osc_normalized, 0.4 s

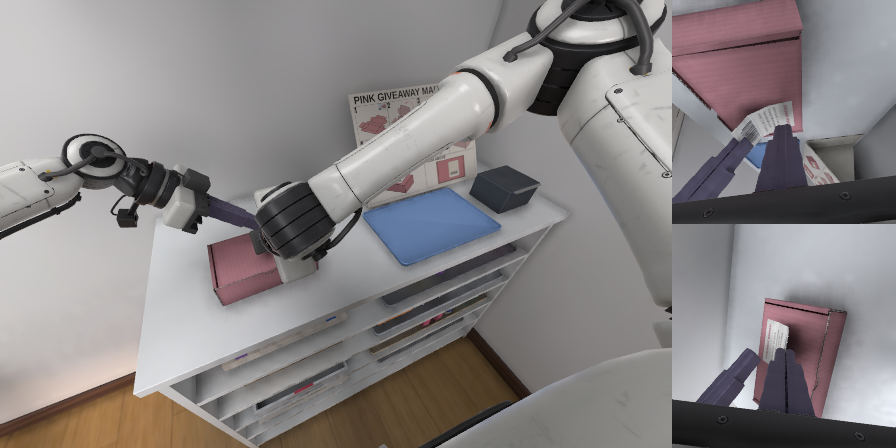R 503 -52 97, 67 5 -74, -74 -5 -67, 0. L 565 -25 101, 4 -71 -71, 100 6 0, 0. Base. Head -22 42. Camera 147 -31 448, 69 -28 -67, -37 -93 0

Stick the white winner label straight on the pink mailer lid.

[-0.031, -0.001, -0.102, 0.000, 0.000, 0.000, 0.99, 0.021, -0.117, -0.172, -0.002, -0.005, 0.009, 1.00, 0.000, 0.000, 0.000, 0.000, 0.000]
